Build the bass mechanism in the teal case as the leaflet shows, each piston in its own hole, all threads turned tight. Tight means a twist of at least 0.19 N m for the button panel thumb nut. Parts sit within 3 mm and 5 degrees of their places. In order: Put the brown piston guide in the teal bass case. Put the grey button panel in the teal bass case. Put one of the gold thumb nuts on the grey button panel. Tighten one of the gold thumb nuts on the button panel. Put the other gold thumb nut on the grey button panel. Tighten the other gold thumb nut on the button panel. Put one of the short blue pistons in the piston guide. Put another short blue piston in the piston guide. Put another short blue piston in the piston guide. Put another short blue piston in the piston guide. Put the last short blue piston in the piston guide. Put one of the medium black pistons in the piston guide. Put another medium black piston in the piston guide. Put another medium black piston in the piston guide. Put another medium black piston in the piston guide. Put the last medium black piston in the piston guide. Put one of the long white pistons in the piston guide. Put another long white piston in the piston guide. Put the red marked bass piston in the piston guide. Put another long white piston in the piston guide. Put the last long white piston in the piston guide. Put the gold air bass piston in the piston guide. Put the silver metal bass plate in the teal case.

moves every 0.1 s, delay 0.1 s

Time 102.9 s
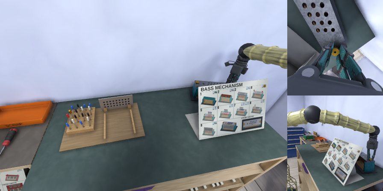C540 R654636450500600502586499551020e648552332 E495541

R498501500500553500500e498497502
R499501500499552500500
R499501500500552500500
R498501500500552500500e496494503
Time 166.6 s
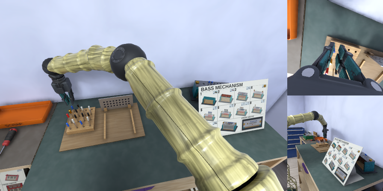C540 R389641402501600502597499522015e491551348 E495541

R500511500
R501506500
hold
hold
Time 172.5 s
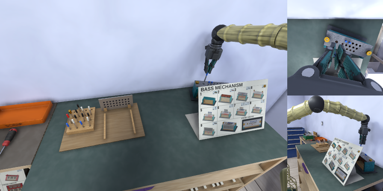C540 R614614456500600499600500491009e632536340 E495541

R540498509500502500500
R528499506
R517499503
R507499501
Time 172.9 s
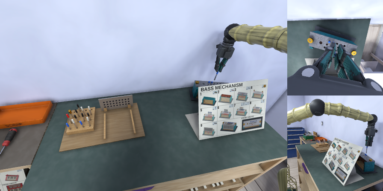C540 R630614460499600498599501488009e631540342 E495541

hold
hold
R499499500501500499500
hold
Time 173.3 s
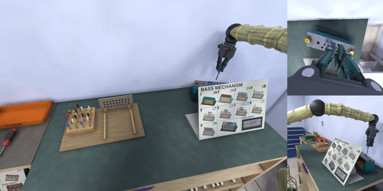C540 R631614460500600499599500488009e632540342 E495541

hold
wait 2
R498500499
hold
R498499499
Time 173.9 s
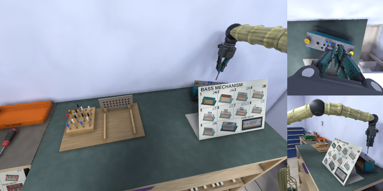C540 R631614460500600499599500488009e632540342 E495541

hold
hold
hold
R499504500
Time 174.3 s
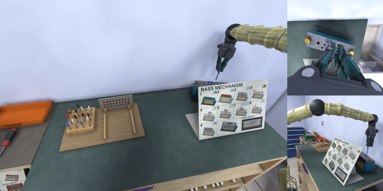C540 R630614460500600499599500488009e632539342 E495541

R500509500499501500500
R500516500
R500521500
R500524500
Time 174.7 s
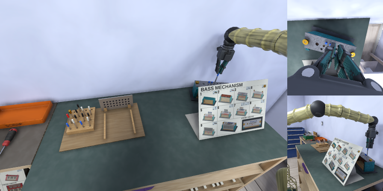C540 R631620460500600498599500487009e631542343 E495541

R500525500e502514502
R499524500e503514501
R499523500
R499518499
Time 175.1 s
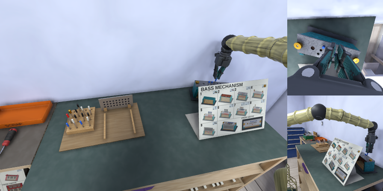C540 R631631460500600498599500487009e632548344 E495541

R499511499
R499505499
R499501499500500500506
hold
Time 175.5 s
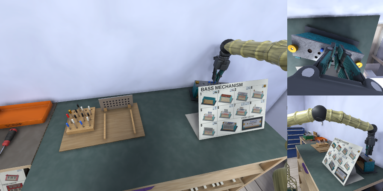C540 R631635460500600498599500487011e632549345 E495541

hold
hold
hold
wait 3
R495494499
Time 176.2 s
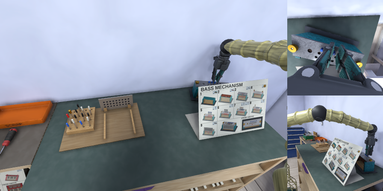C540 R631635460500600498599500487015e632549345 E495541

R490489496
R477487491500499500500
R465488486500498500500
R452493482500497500500e504482491
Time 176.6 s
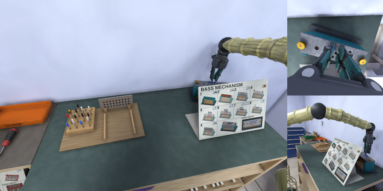C540 R621630457500600499599500489015e633543342 E495541

R444498479500497500500e503484492
R441501478500498500500e498484495
R440501478500498500500e494484498
R439501477500497500500e492486500
